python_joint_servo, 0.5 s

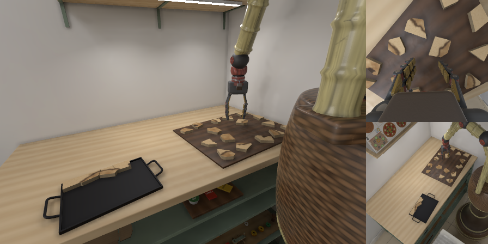R joints -9 40 32 79 1 29 19, 633 102 71, 0 1 -100, -18 -98 -1, 68. Torso joints 410. Base. Camera -232 392 385, 93 -1 -36, -3 -100 -5
arm.servo_j([-0.161, 0.694, 0.560, 1.382, 0.022, 0.502, 0.326])
arm.gripper.move(0.068)
torso.move(0.410)
base.move(0.000, 0.000, 0.000)

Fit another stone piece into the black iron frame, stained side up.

arm.servo_j([-0.081, 0.760, 0.533, 1.306, 0.000, 0.535, 0.620])
